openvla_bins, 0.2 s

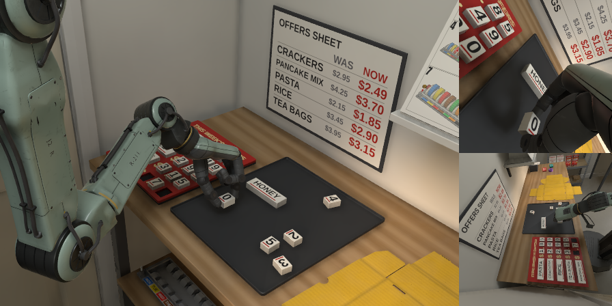R -10 99 1196, 25 94 23, 78 -34 53, 17, tips 19 31 149, 20 81 150, 8 52 86, -13 48 76. Camera 775, 2 -85 -53

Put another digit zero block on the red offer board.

108 121 133 128 128 128 29 128 128 128 128 128 128 128 128 128 128 128 128
